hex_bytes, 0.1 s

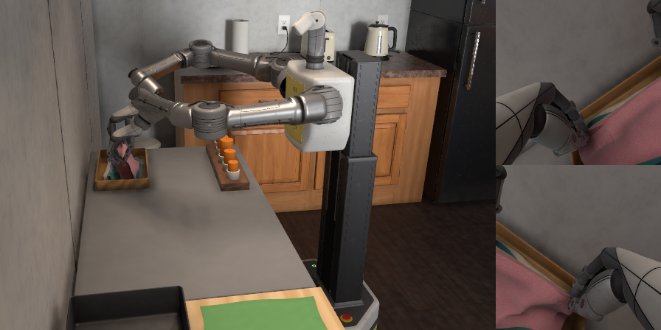R -477 758 2082, -8 100 -2, -97 -8 -21, 0, tips 17 41 134, 24 56 133, 6 55 131, -11 73 131. L -432 758 1889, -8 100 -2, 97 8 21, 0, tips 17 -44 134, 24 -54 132, 6 -54 131, -11 -73 131. Base. Camera 853, 1 38 93, 100 -3 0

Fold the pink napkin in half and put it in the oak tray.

7F7820818800800800FFF8008008008008008008008008008008008008087E9814817808800FFF800800800800800800800800800800800800800800800
